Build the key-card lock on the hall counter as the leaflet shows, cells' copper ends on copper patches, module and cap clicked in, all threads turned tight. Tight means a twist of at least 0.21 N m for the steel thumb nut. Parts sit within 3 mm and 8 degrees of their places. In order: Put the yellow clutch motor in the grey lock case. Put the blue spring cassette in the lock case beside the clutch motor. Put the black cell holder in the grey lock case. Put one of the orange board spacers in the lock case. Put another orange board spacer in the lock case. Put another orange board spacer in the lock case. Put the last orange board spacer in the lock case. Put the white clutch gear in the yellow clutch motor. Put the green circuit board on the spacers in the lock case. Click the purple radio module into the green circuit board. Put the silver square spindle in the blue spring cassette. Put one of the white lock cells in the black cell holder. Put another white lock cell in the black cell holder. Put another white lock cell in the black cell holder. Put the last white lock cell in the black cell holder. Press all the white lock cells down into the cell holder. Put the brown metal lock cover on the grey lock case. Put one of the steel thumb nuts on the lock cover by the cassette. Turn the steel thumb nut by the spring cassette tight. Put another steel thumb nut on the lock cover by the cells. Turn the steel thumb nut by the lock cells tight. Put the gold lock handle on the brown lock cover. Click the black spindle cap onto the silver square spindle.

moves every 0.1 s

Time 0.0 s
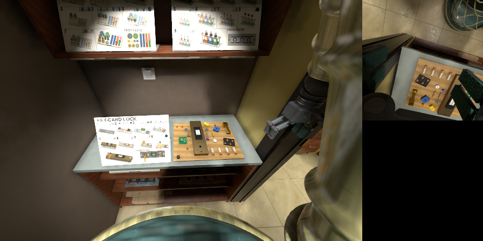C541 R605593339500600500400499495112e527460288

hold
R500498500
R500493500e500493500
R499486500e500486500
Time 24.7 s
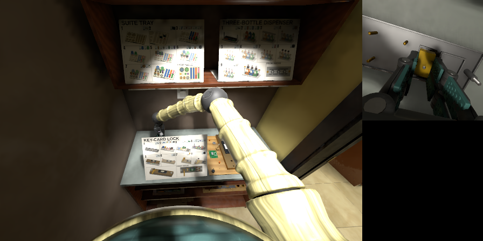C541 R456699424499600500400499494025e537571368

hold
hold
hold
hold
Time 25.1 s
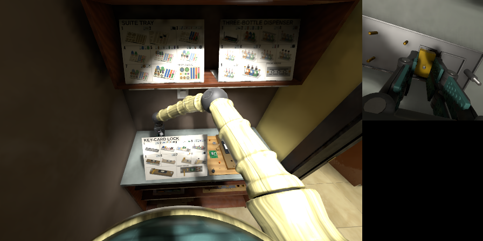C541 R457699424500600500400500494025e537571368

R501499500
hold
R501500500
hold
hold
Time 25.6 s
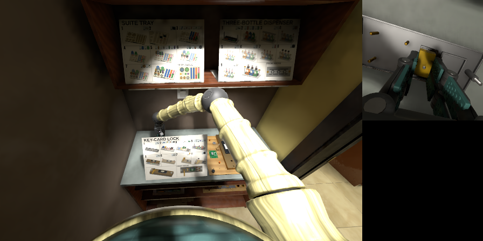C541 R457699425500600500400500494025e537571368

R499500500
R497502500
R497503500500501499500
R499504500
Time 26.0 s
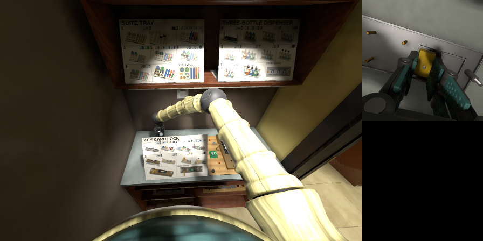C541 R456700425500600500400500495025e536571368

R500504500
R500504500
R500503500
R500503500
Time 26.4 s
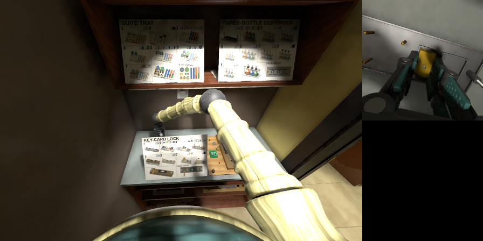C541 R456701425500600500400500495025e535573368

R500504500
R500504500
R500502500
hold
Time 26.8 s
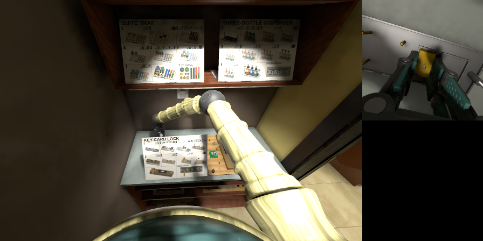C541 R456703425500600500400500495025e535574368

hold
R500501499500500500510
R500501499500500500505
hold
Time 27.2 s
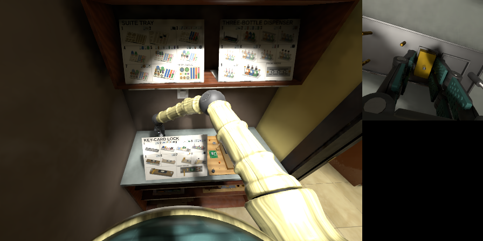C541 R456703425500600500400500495031e535573368

hold
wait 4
R499500500
hold
hold
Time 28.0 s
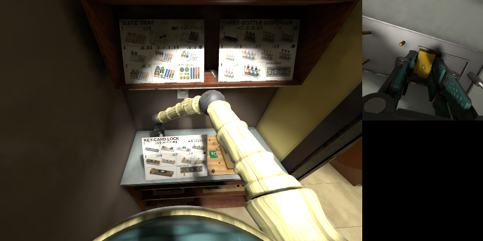C541 R456703425500600500400500495030e535574368

hold
R500486500e506491500
R503472500e512482501
R516466502500501500500e520471500
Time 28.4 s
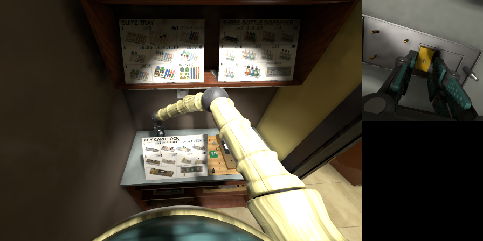C541 R457695425500600500400500495030e537570368

R531470503500503500528e528472501
R543481506500504500500
R551494507499505500500
R555501507499506500500e540492500
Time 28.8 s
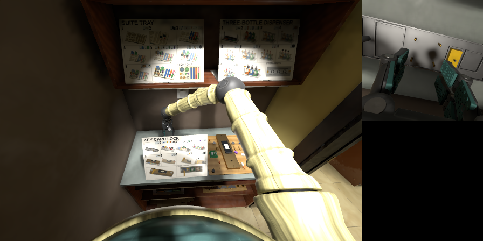C541 R476689427500600501400500502059e551559368

R554501507499506500500e541495499
R555500507500505500500e539494498
R554500507500505500500e539494496
R553500507500505500500e536494495
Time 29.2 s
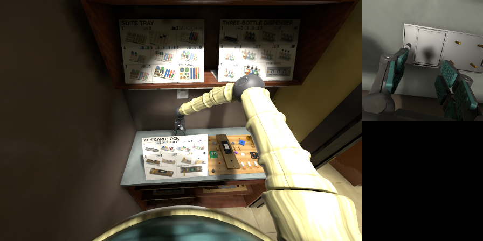C541 R500689431500600501401500510058e568557368

R554501506500505499500e535495494
R553501506500505499500e535499494
R554501505499506500500
R554500503499506500500
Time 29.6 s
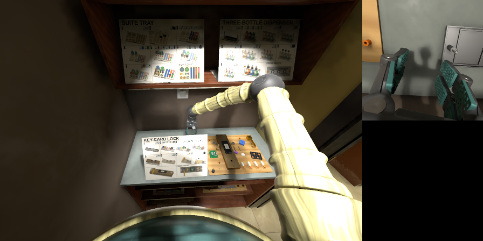C541 R521689433500600500402500517058e584555365

R554500502500505500500e535497490
R553500500500505500500e536499489
R554501497500506500500e536497487
R554500495500505499500e534495486
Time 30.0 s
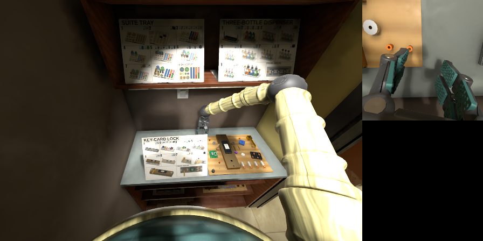C541 R548690433499600500404499526058e600554360

R554500494500505499500e534496485
R553500493500506500500e534497484
R553500491500506500500e534498483
R554501490500505500500e534500482
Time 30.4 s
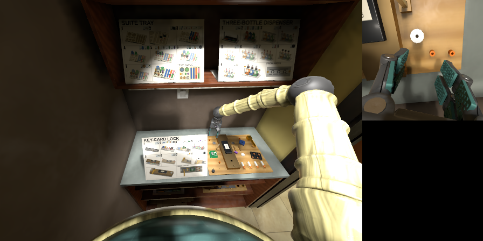C541 R571690429499600500406499534058e615553353

R553500492500505500500e532501482
R553500492500505499500e529500482
R553500491500505499500e529501481
R553500491499505500500e528501480
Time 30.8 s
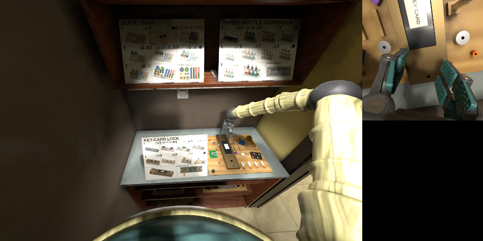C541 R592690426500600501409500540058e629553344

R552500491499506500500e526503481
R553501492500506499500e527505479
R552501491500505499500
R552501491500505500500
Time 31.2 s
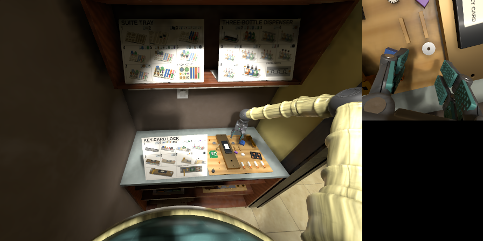C541 R618691422500600500413500549058e641554335

R548502493500505500500
R534510495e512511491
R518516497500502499500e505513498
R505512499
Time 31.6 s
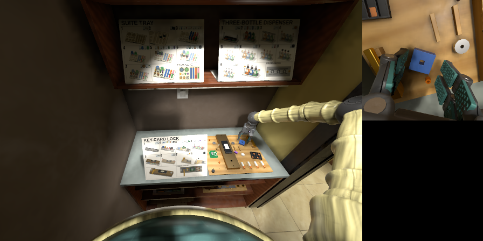C541 R631695421499600500415500552058e647559331

R500504500
hold
hold
hold
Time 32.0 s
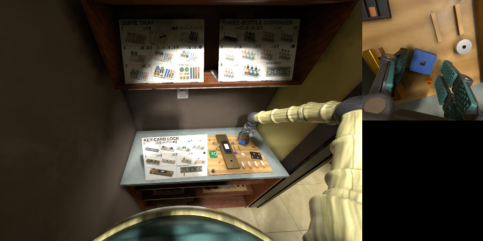C541 R631696421500600500415500553058e647559331

hold
hold
R498499500
hold
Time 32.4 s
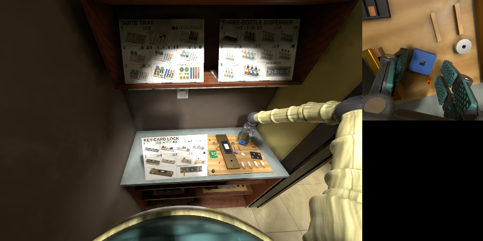C541 R631696421500600500415500553058e646559331

hold
hold
R500506499
R499513499
R499515499500501500500
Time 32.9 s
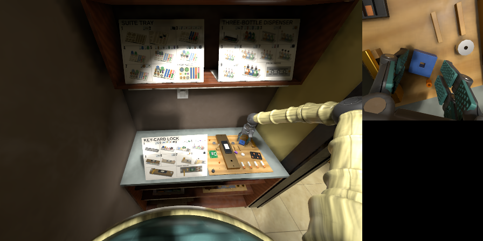C541 R631699421500600500415500553058e646561332

R499513500
R499507500
hold
hold
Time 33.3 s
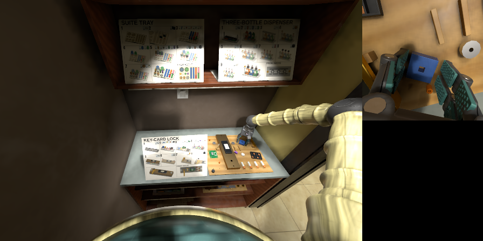C541 R631703420500600500415500553058e645563333

hold
hold
R500500500500500500476
hold
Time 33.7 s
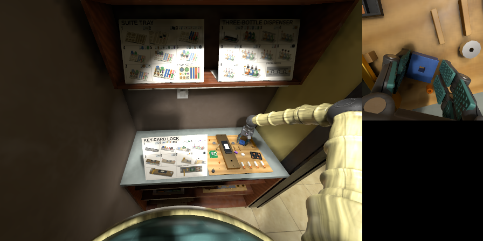C541 R631703420500600500415500553045e645563333

hold
hold
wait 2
R497485500500499500500
R492471500500498500500e505483492
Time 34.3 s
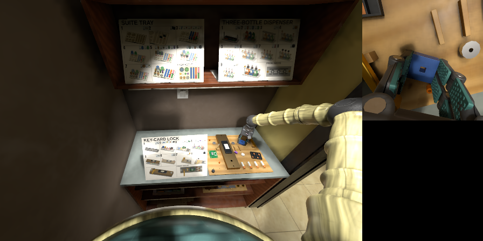C541 R631702420500600500415500553044e645562333

R478465503500493500500e500480496
R463469505500488500500e492480503
R451480508500484499500e484486512
R446492509500482499500e480494517
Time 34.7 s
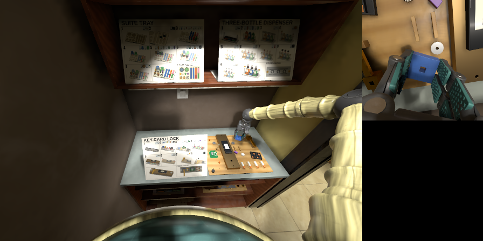C541 R617689423500600501408500539044e642554334

R445499508499482500500e477499520
R445499508500482501500e476500520
R445498509500482501500e475501520
R445497509500482500500e474500519
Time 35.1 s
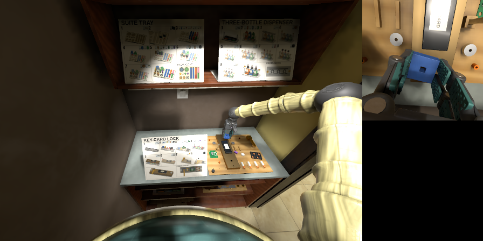C541 R593688426500600500401500512044e631554343

R445498508500482500500e473501519
R445498508500481500500e472501518
R445498508500481500500e471503518
R445498508501482500500e470504518
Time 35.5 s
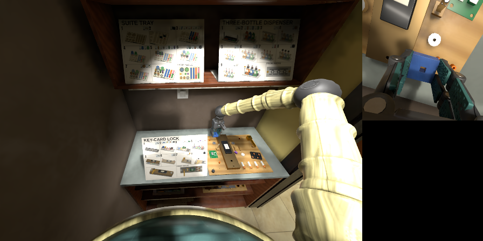C541 R569688430500600500401500483044e619554351

R444499506501482500500e470505517
R445498504500482500500
R444498502500482501500
R444498500500481501500e469505514
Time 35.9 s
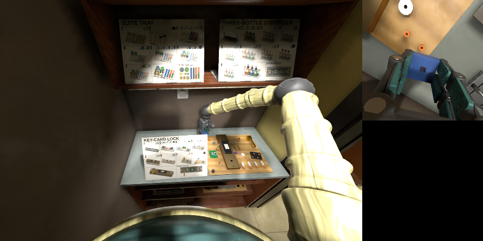C541 R545688432500600500410500457044e605556358

R445498498500481500500e470505512
R446498496500482500500e468504512
R445499495500482500500e467504511
R445499494500482500500e467505510
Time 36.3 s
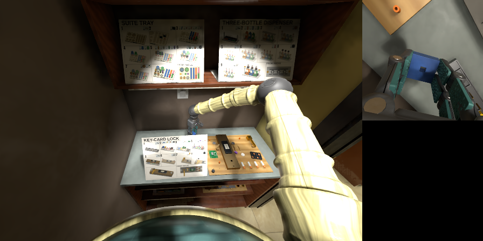C541 R524687431500600500423500436044e590558364

R444499494501482500500e467506509
R445498494501482501500
R445498493500482501500
R445498494500482500500e462508507
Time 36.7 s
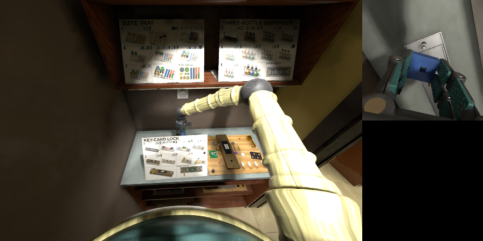C541 R497687428500600500447500415044e575561367

R445499494500482500500e463511506
R446499494500482500500e463510504
R445499493500481500500e461511503
R446499494501482500500e461512502
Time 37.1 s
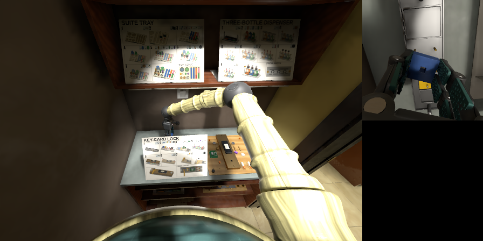C541 R473686425501600499472500404044e558565369

R444498494501482500500e460512500
R447503494500482500500
R452515495500484501500
R461526496501487501500
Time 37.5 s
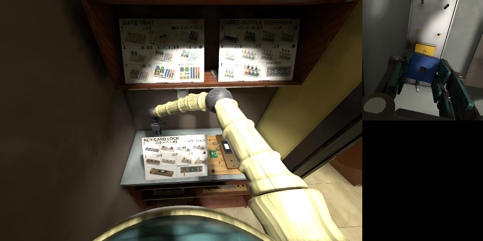C541 R450689423501600499498499400044e540573369

R477530497501492501500
R491526499e490522498
R499515500
R501505500
